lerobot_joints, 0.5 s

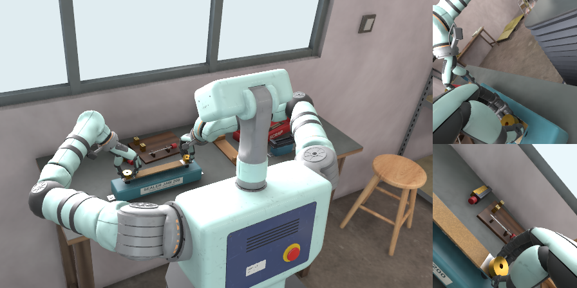R joints 90 55 -82 115 76 -88 113, 520 -106 937, 1 0 -100, 100 1 1, 20, tips 7 23 104, 18 56 105, 3 55 105. L joints 70 43 -47 79 137 -101 -34, 517 105 936, 0 -2 -100, 34 94 -2, 17, tips 20 -24 104, 18 -54 105, 4 -55 105. Torso joints 228. Base. Camera -500 469 1787, 69 -46 -56, -51 -86 9
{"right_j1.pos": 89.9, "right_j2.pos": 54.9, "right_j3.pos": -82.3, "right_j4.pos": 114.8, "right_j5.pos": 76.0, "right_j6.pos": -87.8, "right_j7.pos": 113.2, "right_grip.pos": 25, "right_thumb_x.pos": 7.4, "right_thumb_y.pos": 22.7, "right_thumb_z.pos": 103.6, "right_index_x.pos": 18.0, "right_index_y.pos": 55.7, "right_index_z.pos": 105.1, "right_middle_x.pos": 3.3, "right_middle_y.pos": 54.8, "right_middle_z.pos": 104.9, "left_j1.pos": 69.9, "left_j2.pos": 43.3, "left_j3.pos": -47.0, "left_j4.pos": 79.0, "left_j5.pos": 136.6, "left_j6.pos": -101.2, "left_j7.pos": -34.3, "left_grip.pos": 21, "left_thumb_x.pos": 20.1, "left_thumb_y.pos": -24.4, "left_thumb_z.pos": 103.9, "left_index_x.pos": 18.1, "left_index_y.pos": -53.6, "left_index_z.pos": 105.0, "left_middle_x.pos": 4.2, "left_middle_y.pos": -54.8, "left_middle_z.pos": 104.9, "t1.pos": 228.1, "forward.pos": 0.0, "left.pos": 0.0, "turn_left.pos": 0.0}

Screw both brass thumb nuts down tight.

{"right_j1.pos": 89.6, "right_j2.pos": 55.2, "right_j3.pos": -81.9, "right_j4.pos": 114.6, "right_j5.pos": 76.1, "right_j6.pos": -86.3, "right_j7.pos": 110.3, "right_grip.pos": 27, "right_thumb_x.pos": 7.9, "right_thumb_y.pos": 21.5, "right_thumb_z.pos": 103.7, "right_index_x.pos": 18.4, "right_index_y.pos": 57.1, "right_index_z.pos": 105.4, "right_middle_x.pos": 3.3, "right_middle_y.pos": 55.9, "right_middle_z.pos": 105.0, "left_j1.pos": 69.8, "left_j2.pos": 43.7, "left_j3.pos": -47.0, "left_j4.pos": 79.7, "left_j5.pos": 134.7, "left_j6.pos": -99.6, "left_j7.pos": -32.8, "left_grip.pos": 23, "left_thumb_x.pos": 19.3, "left_thumb_y.pos": -23.4, "left_thumb_z.pos": 104.0, "left_index_x.pos": 18.6, "left_index_y.pos": -53.7, "left_index_z.pos": 104.9, "left_middle_x.pos": 4.1, "left_middle_y.pos": -56.0, "left_middle_z.pos": 105.0, "t1.pos": 228.2, "forward.pos": 0.0, "left.pos": -0.2, "turn_left.pos": 0.0}
